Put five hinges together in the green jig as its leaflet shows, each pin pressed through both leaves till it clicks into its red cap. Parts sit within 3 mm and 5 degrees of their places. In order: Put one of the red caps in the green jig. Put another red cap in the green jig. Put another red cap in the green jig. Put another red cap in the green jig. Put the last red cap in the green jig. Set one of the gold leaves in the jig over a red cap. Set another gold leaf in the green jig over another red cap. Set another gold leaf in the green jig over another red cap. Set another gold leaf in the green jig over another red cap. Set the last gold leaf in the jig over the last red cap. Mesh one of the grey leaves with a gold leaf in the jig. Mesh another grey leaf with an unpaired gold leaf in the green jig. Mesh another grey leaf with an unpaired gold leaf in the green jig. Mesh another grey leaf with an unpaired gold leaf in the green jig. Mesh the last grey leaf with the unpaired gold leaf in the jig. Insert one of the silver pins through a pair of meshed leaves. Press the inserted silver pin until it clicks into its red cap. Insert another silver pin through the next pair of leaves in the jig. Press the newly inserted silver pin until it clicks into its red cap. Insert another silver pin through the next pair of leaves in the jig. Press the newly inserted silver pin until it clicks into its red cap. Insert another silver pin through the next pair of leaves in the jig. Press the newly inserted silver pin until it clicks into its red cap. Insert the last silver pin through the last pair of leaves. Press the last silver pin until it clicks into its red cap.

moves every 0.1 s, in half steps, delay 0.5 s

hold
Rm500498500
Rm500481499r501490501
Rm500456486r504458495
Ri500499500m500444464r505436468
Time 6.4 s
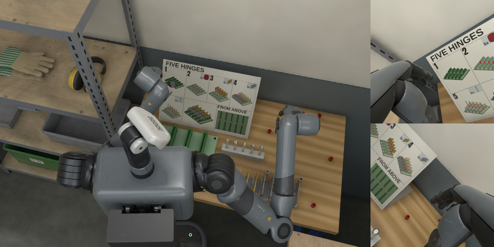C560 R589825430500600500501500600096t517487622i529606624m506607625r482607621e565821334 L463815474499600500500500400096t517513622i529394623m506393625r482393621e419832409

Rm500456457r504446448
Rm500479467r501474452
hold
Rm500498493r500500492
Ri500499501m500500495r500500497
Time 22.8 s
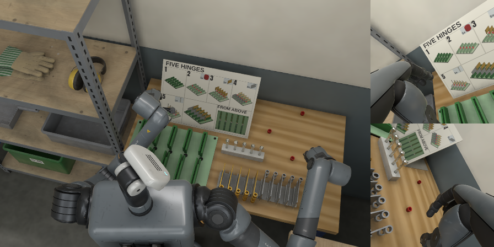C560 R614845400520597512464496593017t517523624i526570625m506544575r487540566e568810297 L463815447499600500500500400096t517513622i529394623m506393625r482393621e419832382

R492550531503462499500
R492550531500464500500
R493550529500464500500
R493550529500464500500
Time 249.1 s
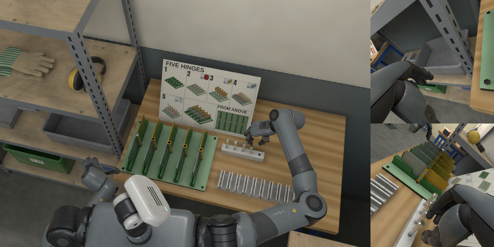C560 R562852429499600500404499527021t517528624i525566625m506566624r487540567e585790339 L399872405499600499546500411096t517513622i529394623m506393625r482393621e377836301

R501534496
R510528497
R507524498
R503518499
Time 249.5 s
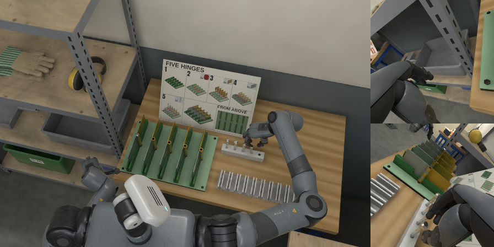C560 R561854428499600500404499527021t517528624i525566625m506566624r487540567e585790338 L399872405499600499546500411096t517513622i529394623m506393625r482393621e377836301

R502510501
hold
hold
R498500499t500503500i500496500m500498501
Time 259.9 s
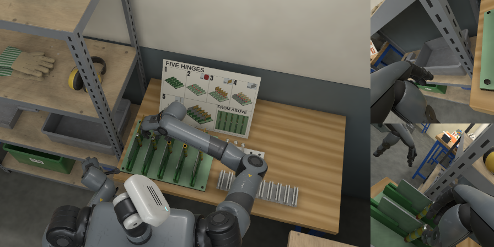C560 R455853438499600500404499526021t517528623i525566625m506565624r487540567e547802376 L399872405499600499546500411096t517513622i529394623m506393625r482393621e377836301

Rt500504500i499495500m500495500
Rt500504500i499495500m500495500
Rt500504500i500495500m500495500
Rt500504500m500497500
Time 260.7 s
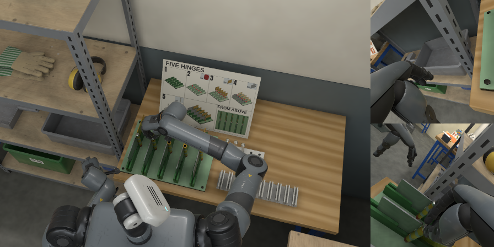C560 R455853438499600500404499526000t517537623i524554625m506553625r487540567e547802376 L399872405499600499546500411096t517513622i529394623m506393625r482393621e377836301

R501520498t501507498i500496499m500499500
R503524499t501511496i499493497m500497499r500500497
R503528499t501508497i499493498m500498500r500500497
R503528499t501505499i500495499m500500501
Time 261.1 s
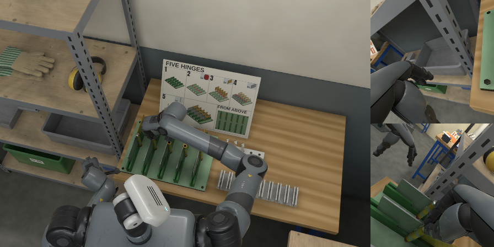C560 R455854438499600500404499526000t517540624i524552625m506550624r487540567e547803376 L399872405499600499546500411096t517513622i529394623m506393625r482393621e377836301

Rr500501498
Rr500501500
hold
R504526500r500500501
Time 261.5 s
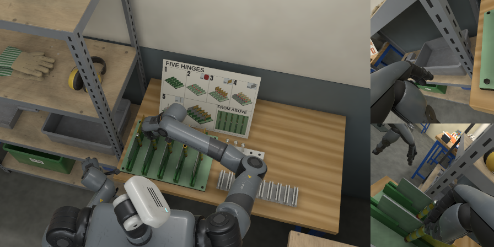C560 R455855438498600501404498526000t517541623i524551625m506547622r487540564e547803376 L399871405499600500546500411096t517513622i529394623m506393625r482393621e377836301

R504520500
R504512500
R504502500
R502496501t501504499i500500499m500502501
R500496500t500501499i500503500m500505501r500500501
Rt500494500i500504499m500512502r500499503
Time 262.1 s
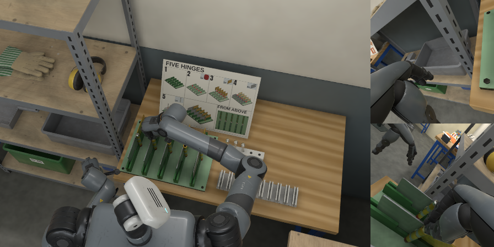C560 R455855438498600501404498526000t517541623i524551625m506547622r487541562e547803376 L399872405499600500546500411096t517513622i529394623m506393625r482393621e377836301

R501498498t500489500i501510499m500515501r500499505
Ri501513500m500513500
Ri501512500m500507500
hold
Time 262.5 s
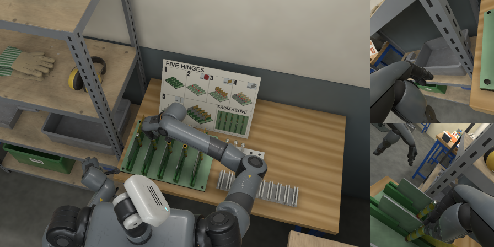C560 R456854438499600500404499526000t517540624i524550625m506548623r487541562e547803376 L399872405499600499546500411096t517513622i529394623m506393625r482393621e377836301

hold
hold
R500506500
R500512500
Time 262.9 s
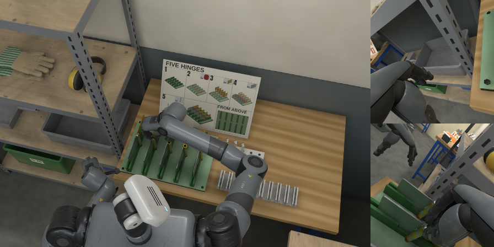C560 R456854438499600500404499526012t517531624i525558624m506562624r487540566e547803376 L399872405499600499546500411096t517513622i529394623m506393625r482393621e377836301

R498514499
R498512499
R501508498
hold
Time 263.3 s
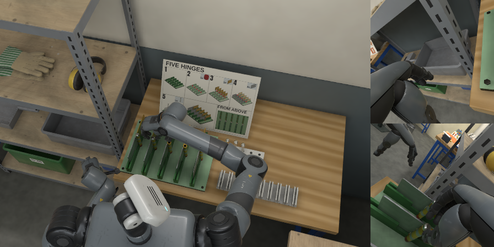C560 R456854438499600500404499526019t517529624i525565624m506565625r487540567e547803376 L399872405499600499546500411096t517513622i529394623m506393625r482393621e377836301

hold
Rt500503500i500498500m500497500
Rt500506500i500496500m500495500
Rm500495500
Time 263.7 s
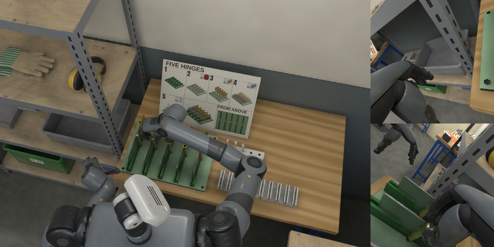C560 R455857438499600500404499526019t517529624i525565624m506565625r487540567e547804376 L399872405499600499546500411096t517513622i529394623m506393625r482393621e377836301

Rt500505500i500496500m500495500
Rt500501500i500496500m500499500
Ri500496501
Rt500500499i500498500
Rt501506498i500500499m500497498r500500499
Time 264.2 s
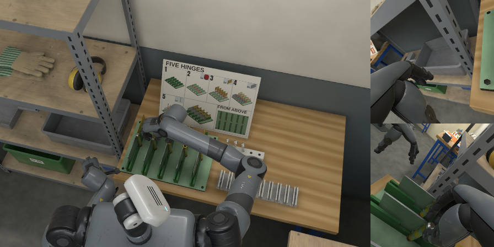C560 R456857438499600500404499526015t517531624i525563624m506563625r487540567e547804375 L399872405499600499546500411096t517513622i529394623m506393625r482393621e377836301

Rt501509498i500499499m500495499r500500497
Ri500499499m500496499
Rt500506499i500498499r500500497
R500496500i500497499m500496498r500500497
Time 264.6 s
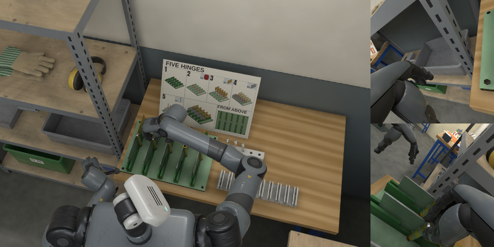C560 R456857438499600500404499526010t517533624i525559625m506561625r487540567e547804375 L399872405499600499546500411096t517513622i529394623m506393625r482393621e377836301

R498492499t500506498m500495498r500500497
R498488499r500500497
R500488500r500500497
Rt500502499m500498499r500501498
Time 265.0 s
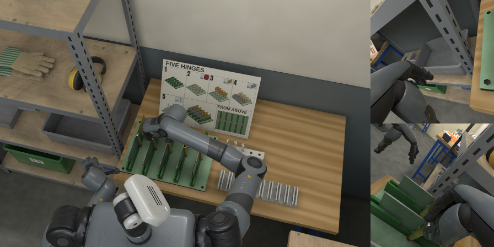C560 R456857438499600500404499526008t517535624i525560625m506560625r487540564e547804375 L399872405499600499546500411096t517513622i529394623m506393625r482393621e377836301

R500498500i500501500m500499500
Rm500501500r500501501
hold
R500498500t500499501
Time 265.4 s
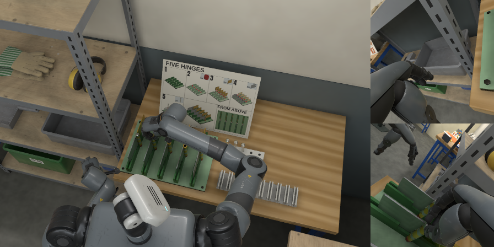C560 R455855438499600500404499526002t517538622i524557624m506557624r487540561e547804376 L399872405499600499546500411096t517513622i529394623m506393625r482393621e377836301

R500488500t500497501i500502500m500502500r500500502
R503476499t500492502i500505501m500506501r500499504
R507468498t500490501i501507501m500508501r500499505
R519464496t500491501r500499505e521478501
R548476497
R577492495
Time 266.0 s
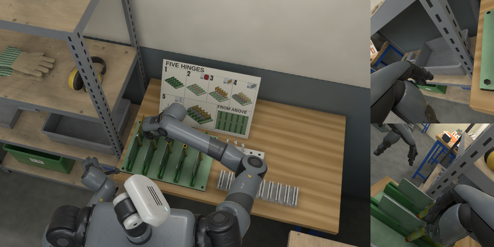C560 R455855438499600500404499526002t517540622i525558624m506557624r487541560e547803376 L399872405499600499546500411096t517513622i529394623m506393625r482393621e377836301

R597500492
R608500492
R611500490
R609500490
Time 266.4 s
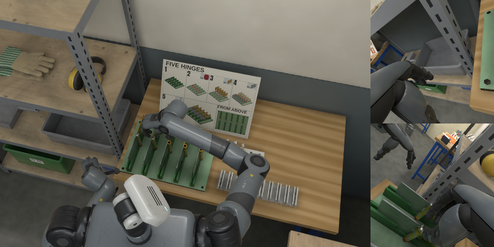C560 R457848438499600500404499526017t517530624i525564625m506564625r487540565e550800376 L399872405499600499546500411096t517513622i529394623m506393625r482393621e377836301

R608502492
R610504492
R610504492e540476455
R610506492
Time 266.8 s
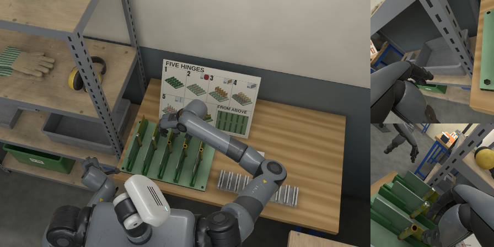C560 R477847437499600500404499527020t517528624i525565625m506565625r487540567e563798368 L399872405499600499546500411096t517513622i529394623m506393625r482393621e377836301

R610508492
R608510492
R608510492
R606510491
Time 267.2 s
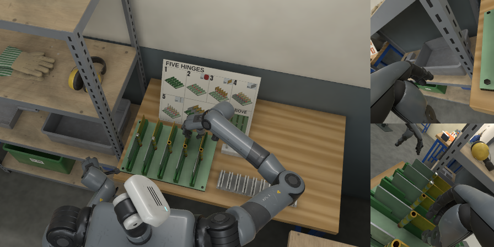C560 R502848435499600500404499527021t517528624i525565625m506565625r487540567e575795356 L399872405499600499546500411096t517513622i529394623m506393625r482393621e377836301

R601510493
R590510493e509486488
R568506496e505488491
R540504496
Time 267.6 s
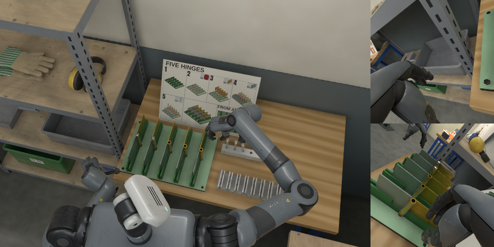C560 R526849433499600500404499527021t517528624i525565625m506565625r487540567e581791347 L399872405499600499546500411096t517513622i529394623m506393625r482393621e377836301

R518502498
hold
hold
hold
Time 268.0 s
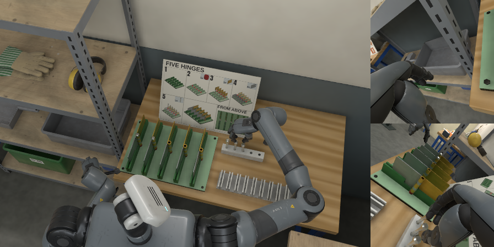C560 R548852431499600500404499527021t517528624i525565625m506565625r487540567e584789342 L399872405499600499546500411096t517513622i529394623m506393625r482393621e377836301

R493508495
R488518491
R488530491
R494538493
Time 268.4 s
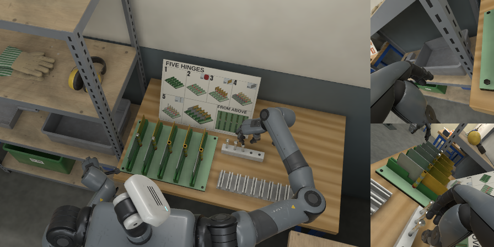C560 R554852431499600500404499527021t517528624i525565625m506565625r487540567e585789341 L399872405499600499546500411096t517513622i529394623m506393625r482393621e377836301

R501536496
R510528497
R509522499
R502520501
